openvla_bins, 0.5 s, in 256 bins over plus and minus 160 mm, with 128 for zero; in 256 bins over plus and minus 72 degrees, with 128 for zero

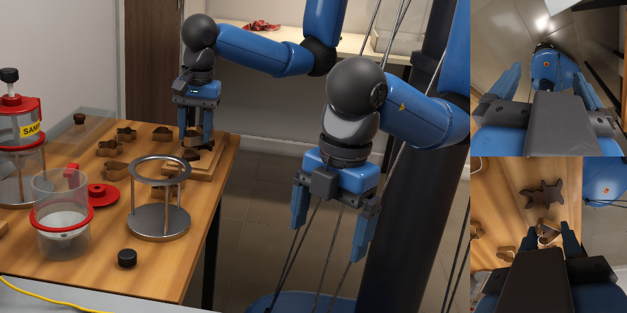R -89 -49 1098, -8 90 43, 99 14 -11, 43. L 134 113 720, -8 90 42, -72 -34 60, 94. Base. Camera 507, 8 -90 -42

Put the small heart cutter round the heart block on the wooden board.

126 136 118 128 128 128 102 128 128 128 128 128 128 255 128 128 128
